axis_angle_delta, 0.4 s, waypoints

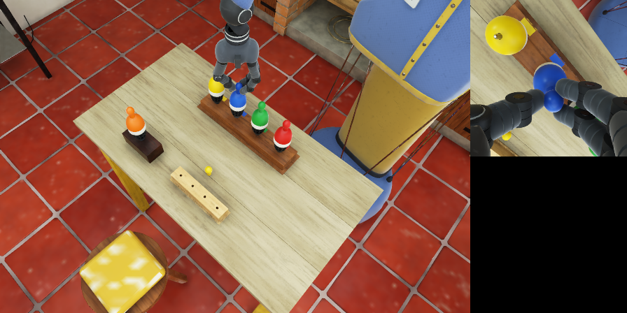R 567 -219 196, -2 3 -100, -83 56 3, 9, tips 0 -15 176, 15 16 177, -15 16 178. Base. Camera 981 293 992, -30 -36 -88, -80 60 2

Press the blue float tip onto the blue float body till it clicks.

position: 0.0 0.0 -0.4; gripper: 0.0; thumb: 0.0 0.8 -0.2; index: 0.0 -0.6 -0.2; middle: 0.0 -0.8 -0.3
base: 0.0 0.0 0.0
